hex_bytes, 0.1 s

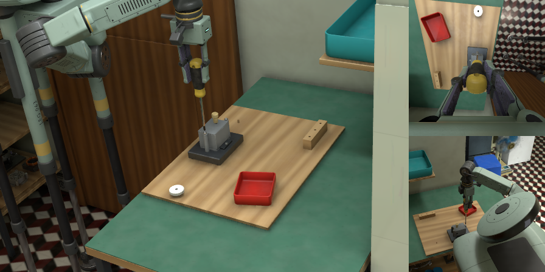R -104 742 1511, 0 100 0, -89 0 46, 31. Base. Camera 1008, -6 52 85, 99 11 0

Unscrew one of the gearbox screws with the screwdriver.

7EC7FE81580180080BFFF800800800
